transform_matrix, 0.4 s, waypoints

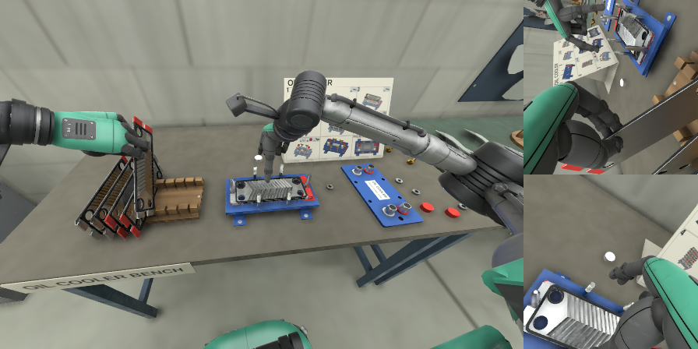R 474 -123 999, -4 15 -99, 98 -16 -6, 96, tips 15 -10 123, 24 104 125, 7 104 126, -10 40 66, -21 39 59. L 526 178 1039, 62 -12 -77, 15 99 -4, 0, tips 15 -39 124, 24 -54 125, 6 -54 125, -10 -43 56, -22 -42 51. Base. Head -14 37. Camera 140 -21 1296, 69 -19 -70, -24 -97 3
right matrix: 0.172 0.984 -0.037 0.474 0.974 -0.165 0.153 -0.123 0.144 -0.062 -0.988 0.999; gripper: 0.096; thumb: 0.015 -0.010 0.123; index: 0.024 0.104 0.125; middle: 0.007 0.104 0.126; ring: -0.010 0.040 0.066; little: -0.021 0.039 0.059
left matrix: -0.767 0.145 0.625 0.526 0.085 0.988 -0.125 0.178 -0.636 -0.043 -0.771 1.039; gripper: 0.000; thumb: 0.015 -0.039 0.124; index: 0.024 -0.054 0.125; middle: 0.006 -0.054 0.125; ring: -0.010 -0.043 0.056; little: -0.022 -0.042 0.051
base: 0.000 0.000 0.000
head: -0.245 0.647

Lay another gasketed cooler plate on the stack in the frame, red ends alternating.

right matrix: 0.376 0.906 -0.196 0.496 0.763 -0.182 0.620 -0.065 0.526 -0.383 -0.760 1.051; thumb: 0.015 -0.011 0.124
left matrix: -0.753 0.148 0.641 0.517 0.084 0.988 -0.129 0.147 -0.652 -0.043 -0.757 1.094; thumb: 0.016 -0.054 0.118; index: 0.021 -0.046 0.122; middle: 0.005 -0.046 0.121; little: -0.021 -0.041 0.051
head: -0.239 0.644
